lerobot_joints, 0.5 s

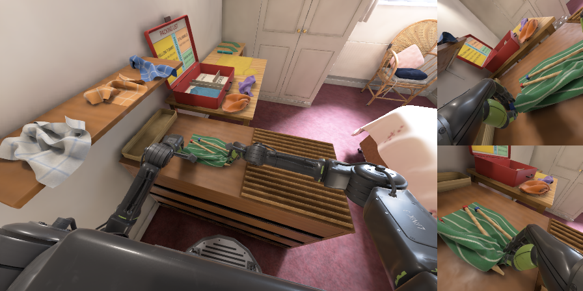R joints 66 21 -98 87 31 -42 92, 520 49 722, -5 40 -92, 99 12 0, 0, tips 15 37 125, 22 50 126, 4 48 126, -12 47 122, -28 49 109. L joints 2 22 -6 124 -1 -75 18, 468 280 783, 23 16 -96, -97 -8 -24, 9, tips 16 -34 124, 21 -62 127, 4 -53 124, -13 -52 122, -28 -54 109. Torso joints 351. Base. Head 12 50. Camera 97 17 1316, 63 13 -77, 21 -98 0
{"right_j1.pos": 66.5, "right_j2.pos": 20.7, "right_j3.pos": -97.8, "right_j4.pos": 86.9, "right_j5.pos": 31.4, "right_j6.pos": -42.4, "right_j7.pos": 92.4, "right_grip.pos": 0, "right_thumb_x.pos": 15.3, "right_thumb_y.pos": 37.1, "right_thumb_z.pos": 124.9, "right_index_x.pos": 21.8, "right_index_y.pos": 50.4, "right_index_z.pos": 125.6, "right_middle_x.pos": 4.1, "right_middle_y.pos": 47.6, "right_middle_z.pos": 125.6, "right_ring_x.pos": -12.5, "right_ring_y.pos": 46.9, "right_ring_z.pos": 121.9, "right_little_x.pos": -28.0, "right_little_y.pos": 48.5, "right_little_z.pos": 109.3, "left_j1.pos": 2.0, "left_j2.pos": 21.6, "left_j3.pos": -6.4, "left_j4.pos": 123.5, "left_j5.pos": -0.5, "left_j6.pos": -75.3, "left_j7.pos": 18.5, "left_grip.pos": 9, "left_thumb_x.pos": 15.7, "left_thumb_y.pos": -34.1, "left_thumb_z.pos": 123.9, "left_index_x.pos": 20.9, "left_index_y.pos": -62.0, "left_index_z.pos": 126.7, "left_middle_x.pos": 4.1, "left_middle_y.pos": -53.3, "left_middle_z.pos": 123.9, "left_ring_x.pos": -12.7, "left_ring_y.pos": -51.6, "left_ring_z.pos": 121.6, "left_little_x.pos": -27.8, "left_little_y.pos": -53.7, "left_little_z.pos": 109.3, "t1.pos": 351.3, "forward.pos": 0.0, "left.pos": 0.0, "turn_left.pos": 0.0, "pan.pos": 11.9, "tilt.pos": 50.0}

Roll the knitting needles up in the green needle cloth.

{"right_j1.pos": 66.7, "right_j2.pos": 21.4, "right_j3.pos": -98.1, "right_j4.pos": 87.2, "right_j5.pos": 32.6, "right_j6.pos": -40.8, "right_j7.pos": 90.9, "right_grip.pos": 0, "right_thumb_x.pos": 15.1, "right_thumb_y.pos": 46.0, "right_thumb_z.pos": 123.0, "right_index_x.pos": 20.9, "right_index_y.pos": 43.8, "right_index_z.pos": 123.8, "right_middle_x.pos": 4.0, "right_middle_y.pos": 44.6, "right_middle_z.pos": 124.7, "right_ring_x.pos": -12.5, "right_ring_y.pos": 46.8, "right_ring_z.pos": 121.9, "right_little_x.pos": -27.9, "right_little_y.pos": 48.5, "right_little_z.pos": 109.3, "left_j1.pos": -4.2, "left_j2.pos": 17.8, "left_j3.pos": -6.6, "left_j4.pos": 129.0, "left_j5.pos": -6.7, "left_j6.pos": -78.6, "left_j7.pos": 23.1, "left_grip.pos": 0, "left_thumb_x.pos": 16.0, "left_thumb_y.pos": -44.9, "left_thumb_z.pos": 120.5, "left_index_x.pos": 20.4, "left_index_y.pos": -51.0, "left_index_z.pos": 123.3, "left_middle_x.pos": 4.1, "left_middle_y.pos": -53.9, "left_middle_z.pos": 124.0, "left_ring_x.pos": -12.7, "left_ring_y.pos": -52.4, "left_ring_z.pos": 121.6, "left_little_x.pos": -27.6, "left_little_y.pos": -54.4, "left_little_z.pos": 109.3, "t1.pos": 351.3, "forward.pos": 0.1, "left.pos": 0.0, "turn_left.pos": 0.0, "pan.pos": 11.8, "tilt.pos": 50.0}
